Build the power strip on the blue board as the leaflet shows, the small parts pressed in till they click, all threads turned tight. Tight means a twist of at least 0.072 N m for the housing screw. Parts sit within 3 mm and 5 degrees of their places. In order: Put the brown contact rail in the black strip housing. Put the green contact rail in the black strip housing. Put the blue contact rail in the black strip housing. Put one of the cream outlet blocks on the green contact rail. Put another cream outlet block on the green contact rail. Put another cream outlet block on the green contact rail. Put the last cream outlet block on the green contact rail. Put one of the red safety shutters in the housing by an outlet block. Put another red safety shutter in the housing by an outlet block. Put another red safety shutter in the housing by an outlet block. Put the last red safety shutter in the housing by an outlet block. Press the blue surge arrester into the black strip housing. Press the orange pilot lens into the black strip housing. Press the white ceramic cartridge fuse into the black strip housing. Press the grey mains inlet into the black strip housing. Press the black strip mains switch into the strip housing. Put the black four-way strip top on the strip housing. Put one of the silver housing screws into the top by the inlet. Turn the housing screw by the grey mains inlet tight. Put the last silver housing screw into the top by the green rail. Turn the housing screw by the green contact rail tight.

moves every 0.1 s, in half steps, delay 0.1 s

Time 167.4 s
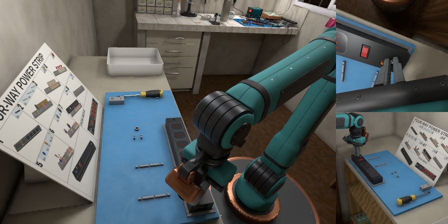C537 R529615320500600500564500423008

R503500502500640500500
R504500501500640500500
R502500500500642500500
R502500502502642500500
R502500501502642500500
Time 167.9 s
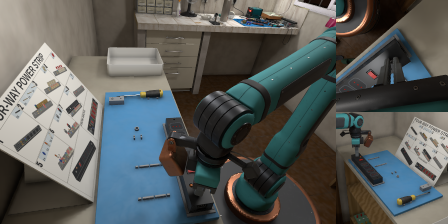C537 R529615320500600500466499406008

R503500501500640500500
R503500500500640500500
R503500500500640500500
R502500501500642500500
R502500501500642500500
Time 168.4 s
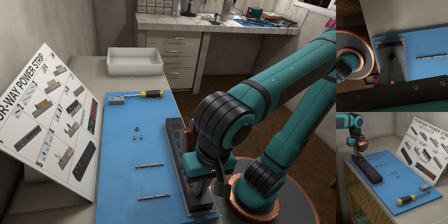C537 R529615320499600500402499482008

R502500500500642500500
R502500500500634500500
R502500499500594500500
R503500501499550498500
hold
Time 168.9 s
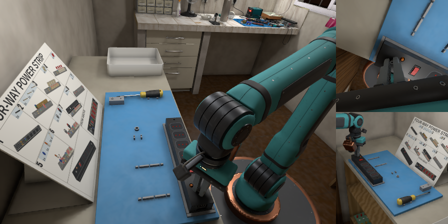C537 R529615320500600501425499566008

hold
hold
R501500501500454500510
R501500501500408500506
R501498502500372500500
